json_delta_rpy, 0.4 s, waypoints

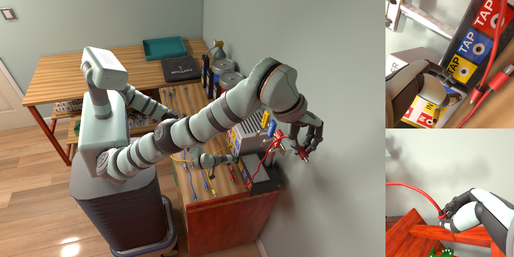R 523 -472 686, 1 -32 -95, 100 1 0, 9, tips 13 28 105, 20 50 106, 6 49 105. L 576 -61 57, 49 24 -84, -87 5 -50, 20, tips 13 -23 104, 20 -56 105, 6 -56 105. Base. Camera 202 -747 1114, 16 67 -72, 97 -23 -1

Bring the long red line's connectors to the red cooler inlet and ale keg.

{"right": {"position": {"x": 0.0, "y": 0.8, "z": 0.0}, "rotation": {"roll": 0.1, "pitch": 0.0, "yaw": 0.0}, "grip": 0.00, "thumb": {"thumb_x": 3.4, "thumb_y": 24.7, "thumb_z": -10.1}, "index": {"index_x": -2.5, "index_y": -13.1, "index_z": -5.4}, "middle": {"middle_x": -1.1, "middle_y": -10.7, "middle_z": -4.9}}, "left": {"position": {"x": 0.8, "y": -16.4, "z": -11.5}, "rotation": {"roll": -9.4, "pitch": 5.6, "yaw": -11.2}, "thumb": {"thumb_x": 0.2, "thumb_y": 0.6, "thumb_z": -0.1}, "index": {"index_x": -0.3, "index_y": 0.0, "index_z": 0.0}, "middle": {"middle_x": 0.0, "middle_y": -0.3, "middle_z": -0.4}}, "base": {"forward": 0.0, "left": 0.1, "turn_left": 0.0}}
